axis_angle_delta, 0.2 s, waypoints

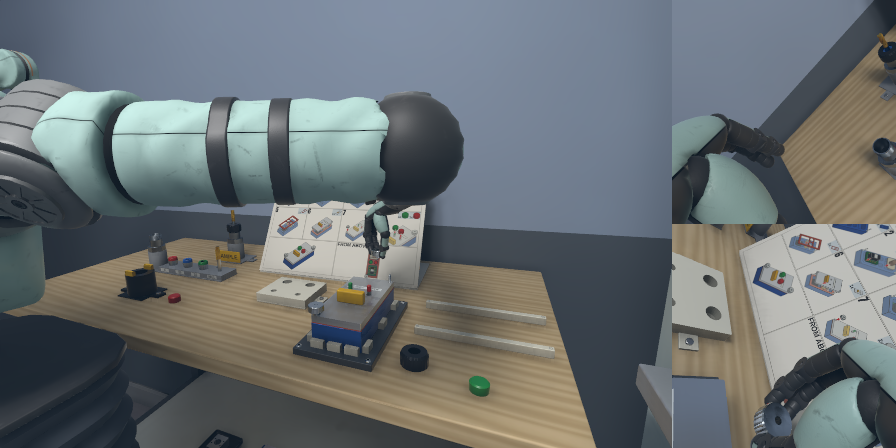R 518 -380 121, 0 0 -100, 71 71 0, 19, tips 13 24 104, 20 55 105, 5 55 105. L 429 360 329, 0 0 -100, -100 0 0, 81, tips 13 10 103, 18 -89 104, 3 -90 105. Base. Camera -129 -592 321, 89 41 -21, 41 -91 -3

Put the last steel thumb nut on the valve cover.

right position: -0.5 -2.1 -1.0; rotation: -0.19 0.41 0.89 0.7; gripper: 0.4; thumb: 0.1 1.4 -0.4; index: -0.1 -0.7 -0.2; middle: 0.0 -0.7 -0.3
left position: 0.0 0.0 0.0
base: 0.0 0.0 0.0
